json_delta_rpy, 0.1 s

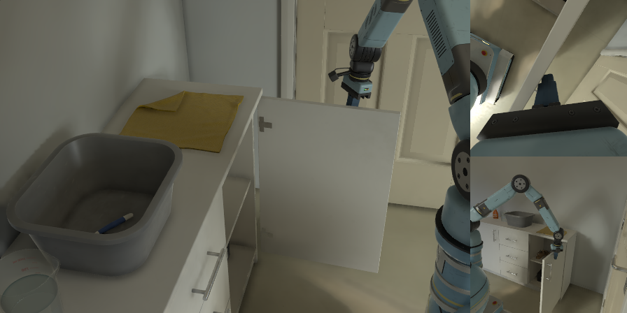R 488 -592 304, 12 9 -99, 62 -78 0, 0. Camera 411 1043 1292, 23 -78 -58, -97 -25 -4

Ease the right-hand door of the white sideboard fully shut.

{"arm": {"position": {"x": 2.0, "y": 19.8, "z": -2.2}, "rotation": {"roll": 1.2, "pitch": -1.6, "yaw": -0.9}}}
